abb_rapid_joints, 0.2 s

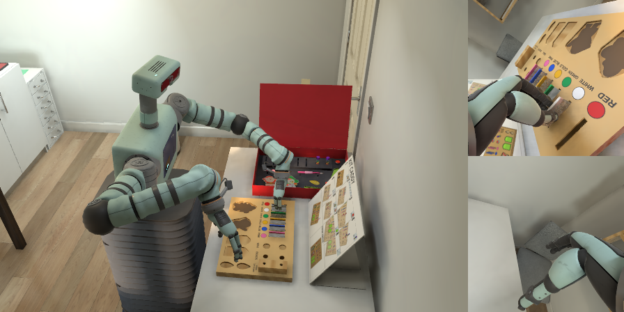R joints 97 115 -72 120 -137 109 -138, 400 -473 349, 0 0 -100, 64 -77 0, 81, tips 13 -10 103, 18 89 104, 3 90 105. L joints 63 34 -56 79 108 -70 -29, 516 24 48, 5 -2 -100, 3 100 -2, 3, tips 13 -32 105, 18 -47 105, 4 -46 106. Torso joints 246. Base. Camera 562 -1288 1266, -13 80 -59, 99 14 -4
T_ROB_R: MoveAbsJ [97.1,114.9,-72.2,120.3,-136.5,109.3,-138.1], vmax, fine, tool0;
T_ROB_R: g_MoveTo 80.6;
T_ROB_R: Set_thumb [12.6,-10.3,103.3];
T_ROB_R: Set_index [17.8,89.0,104.3];
T_ROB_R: Set_middle [3.4,89.6,105.3];
T_ROB_L: MoveAbsJ [62.8,33.7,-56.3,78.9,108.4,-69.9,-29.3], vmax, fine, tool0;
T_ROB_L: g_MoveTo 2.5;
T_ROB_L: Set_thumb [12.9,-31.5,105.1];
T_ROB_L: Set_index [18.0,-46.8,105.4];
T_ROB_L: Set_middle [3.9,-46.4,106.2];
Set_torso [246.2];
Set_base [0.0,0.0,0.0];

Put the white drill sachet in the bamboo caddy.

T_ROB_L: MoveAbsJ [63.4,34.2,-56.2,79.8,108.8,-70.4,-28.3], vmax, fine, tool0;
T_ROB_L: g_MoveTo 5.5;
T_ROB_L: Set_thumb [12.9,-30.1,105.1];
T_ROB_L: Set_index [18.0,-49.3,105.4];
T_ROB_L: Set_middle [3.9,-48.8,106.2];
Set_base [0.0,0.1,0.0];
